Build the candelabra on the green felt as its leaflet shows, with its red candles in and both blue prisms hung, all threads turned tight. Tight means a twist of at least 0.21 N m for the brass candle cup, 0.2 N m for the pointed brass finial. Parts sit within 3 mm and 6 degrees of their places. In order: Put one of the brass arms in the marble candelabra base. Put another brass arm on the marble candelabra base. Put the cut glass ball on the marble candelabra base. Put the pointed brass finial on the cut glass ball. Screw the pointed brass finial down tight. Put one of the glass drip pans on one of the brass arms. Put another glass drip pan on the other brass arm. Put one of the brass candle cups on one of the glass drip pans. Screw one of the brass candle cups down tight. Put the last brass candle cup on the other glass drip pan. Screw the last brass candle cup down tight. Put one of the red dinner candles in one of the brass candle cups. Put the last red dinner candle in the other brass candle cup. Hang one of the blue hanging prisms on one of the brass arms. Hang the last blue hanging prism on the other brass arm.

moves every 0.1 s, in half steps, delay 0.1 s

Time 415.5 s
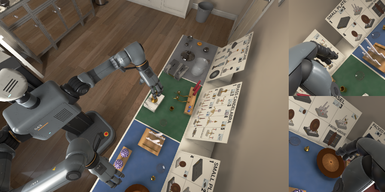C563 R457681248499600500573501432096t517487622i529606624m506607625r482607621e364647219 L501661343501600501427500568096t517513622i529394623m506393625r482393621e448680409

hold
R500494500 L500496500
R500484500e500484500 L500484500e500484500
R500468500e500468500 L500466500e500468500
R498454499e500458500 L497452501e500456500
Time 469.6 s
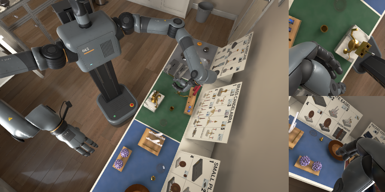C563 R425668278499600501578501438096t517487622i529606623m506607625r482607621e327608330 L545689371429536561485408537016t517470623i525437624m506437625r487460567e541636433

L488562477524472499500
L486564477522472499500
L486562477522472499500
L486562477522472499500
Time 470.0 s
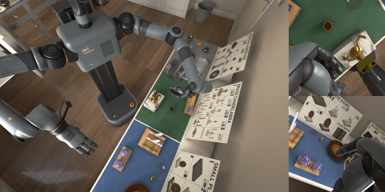C563 R425668278499600501578501438096t517487622i529606623m506607625r482607621e327608330 L541702366417526549480403516016t517470623i525437624m506437625r487460567e539644425

L486562477522472499500
L485560478522472499500
L485558480522474499500
L478552486518478499500
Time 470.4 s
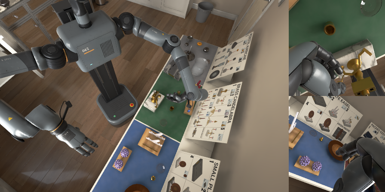C563 R425668278499600501578501438096t517487622i529606623m506607625r482607621e327608330 L538716360408518534479403494016t517470623i525437624m506437625r487460567e535651416

L473544493512484498500
L471530501
L476520505e501502509
L487508505
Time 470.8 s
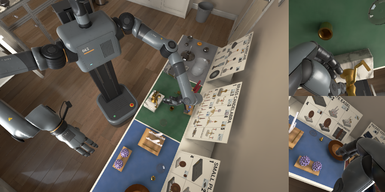C563 R425668278499600501578501438096t517487622i529606623m506607625r482607621e327608330 L533725358404516524480404482016t517470623i525437624m506437625r487460567e533656414

L495502502
hold
hold
hold
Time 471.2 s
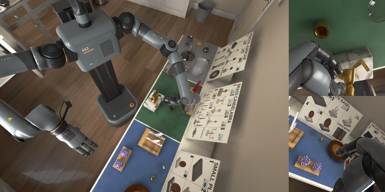C563 R425668278499600501578501438096t517487622i529606623m506607625r482607621e327607330 L531727358404516524479404482016t517470623i525437624m506437625r487460567e533656415

hold
hold
L503500499
hold
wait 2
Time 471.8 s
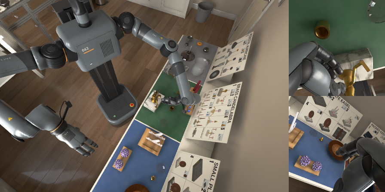C563 R425668278499600501578501438096t517487622i529606623m506607625r482607621e327607330 L531726358404516524479404482016t517470623i525437624m506437625r487460567e533656414

L496500500
L492500503500498500500
L489500504
L489500504
L489500504
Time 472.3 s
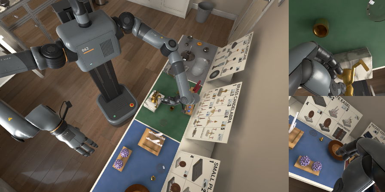C563 R425668278499600501578501438096t517487622i529606623m506607625r482607621e327607330 L530727359404516523479404482016t517470623i525437624m506437625r487460567e533656416

L489502504
L489502504
L489500504
L489500504
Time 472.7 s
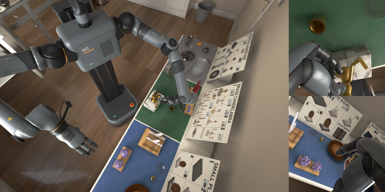C563 R425668278499600501578501438096t517487622i529606623m506607625r482607621e327607330 L528727359404516523480404482016t517470623i525437624m506437625r487460567e534656418

L489502504
L489502504
L490502502
L490502502
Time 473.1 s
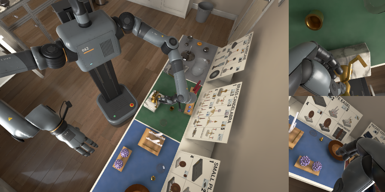C563 R425668278499600501578501438096t517487622i529606623m506607625r482607621e327607330 L525727360404516523480404482016t517470623i525437624m506437625r487460567e535656420

L489500504
L488500503
L488502503
L489502504
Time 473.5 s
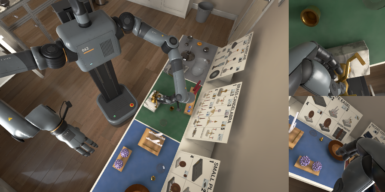C563 R425668278499600501578501438096t517487622i529606623m506607625r482607621e327607330 L523727361404516523480404482016t517470623i525437624m506437625r487460567e535656422

L492502503
L493500501
hold
hold
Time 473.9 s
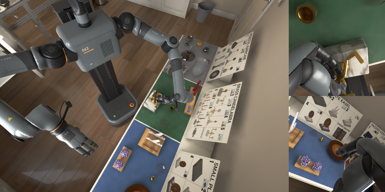C563 R425668278499600501578501438096t517487622i529606623m506607625r482607621e327607330 L521728361404516523479404482016t517469623i525437624m506437625r487460567e535656423

hold
L496500498
L497498497m500499500
L497498497
hold
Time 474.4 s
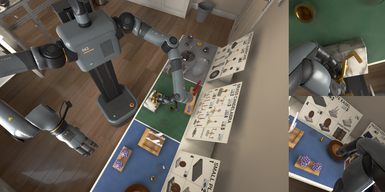C563 R425668279499600501578501438096t517487622i529606623m506607625r482607621e327607330 L521727361404516523480404482016t517469623i525437624m506437625r487460567e535656422

hold
Lt500498500i500502500m500503500
Lt500496500i500504500m500505500
Lt500496500i500505500
Lt500496500i500499500m500506499
Lt500496500m500507499
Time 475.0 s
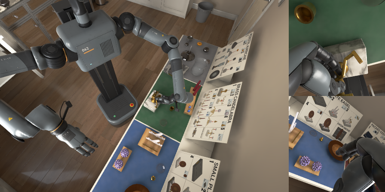C563 R425668278499600501578501438096t517487622i529606623m506607625r482607621e327607330 L521728361404516523480404482011t517466623i525440625m506438625r487460567e535656422

Lt500496500m500507499
Lt500496500m500507499
Lt500501500m500508498
Lm500509498
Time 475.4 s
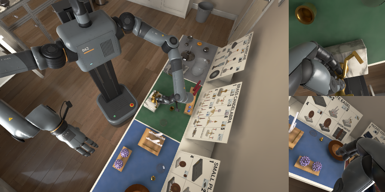C563 R425668278499600501578501438096t517487622i529606623m506607625r482607621e327607330 L521728361404516523479404482008t517463624i525437625m506440627r487460567e535656422

Lt500496499i500502500m500505498
Lt501493498i500503499m500506496r500500497
hold
Lm500506497r500500497
Lr500500497
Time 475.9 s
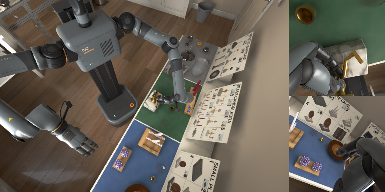C563 R425668278499600501578501438096t517487622i529606623m506607625r482607621e327607330 L521728361404516523479404482006t517462623i525440624m506441625r487460564e535656422

Lr500500497
hold
Lr500499498
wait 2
L494498498502502501500
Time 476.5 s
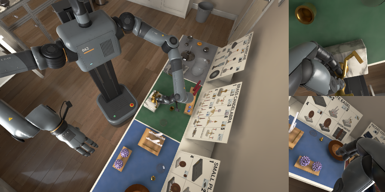C563 R425668278499600501578501438096t517487622i529606623m506607625r482607621e327607330 L521728361404516523479404482006t517462623i525440624m506440625r487459560e535656422

L493498495502504501500
L493498491500506500500
L490498487500510500500
L489498485500512500500
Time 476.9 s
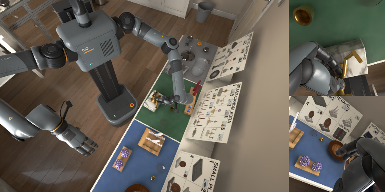C563 R425668279499600501578501438096t517487622i529606623m506607625r482607621e327607330 L521728360405516527479404482005t517462623i525440624m506441625r487459560e535656420

L488498486499510502500
L491498492499508502500
L492498494500506500500
hold
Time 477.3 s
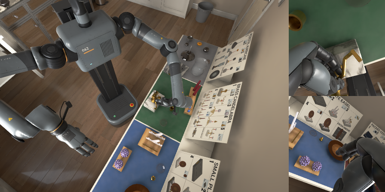C563 R425668278499600501578501438096t517487622i529606623m506607625r482607621e327607330 L520727357407516534478404484005t517462623i525439624m506441625r487459560e533657416

L498500499
hold
hold
Lt500497499m500503499
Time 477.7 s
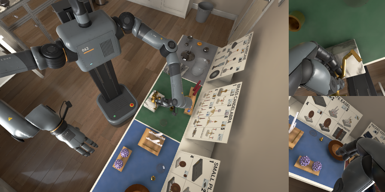C563 R425668278499600501578501437096t517487622i529606623m506607625r482607621e327607330 L519728357407516535478404484005t517462623i525440624m506442625r487459560e532657415

Lt500499500m500501500
Lt500501500i500499500m500499500
Lt500501500i500498500m500499500
Lt500502500i500497500m500498500
hold
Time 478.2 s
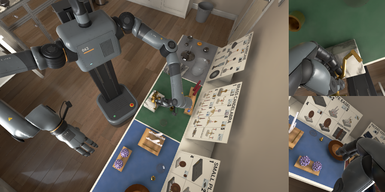C563 R425668278499600501578501438096t517487622i529606623m506607625r482607621e327607330 L519728357407516534478404484007t517463623i525439624m506440625r487459560e532657415

Li500501500
L499500502500496500500t500502500m500498499r500500501
L498502504498492499500t500503500m500499499r500501504
hold
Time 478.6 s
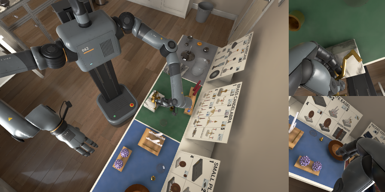C563 R425668278499600501578501438096t517487622i529606623m506607625r482607621e327607330 L519728357407516534478404484010t517465623i525438624m506439625r487459560e533657415

Li500500501r500501504
hold
hold
Lr500500501
